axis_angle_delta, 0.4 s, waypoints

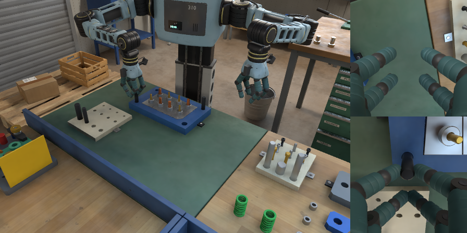R 430 -113 965, 0 0 -100, 30 95 0, 10, tips 18 -14 130, 19 12 130, -19 5 131, -19 -6 131. L 459 358 1067, 0 0 -100, 55 83 0, 27, tips 18 21 131, 19 -22 131, -19 -21 131, -19 21 131. Base. Camera 1346 405 1570, -77 -28 -57, -35 94 1

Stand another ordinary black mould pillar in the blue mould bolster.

right position: 0.0 0.1 1.9; gripper: 1.9; thumb: 0.0 -0.5 0.0; index: 0.0 0.5 0.0; middle: 0.0 0.5 0.0; ring: 0.0 -0.5 0.0
left position: 0.0 0.0 0.0; gripper: 2.7; thumb: 0.0 0.0 0.0; index: 0.0 0.0 0.0; middle: 0.0 0.0 0.0; ring: 0.0 0.0 0.0
base: 0.0 0.0 0.0
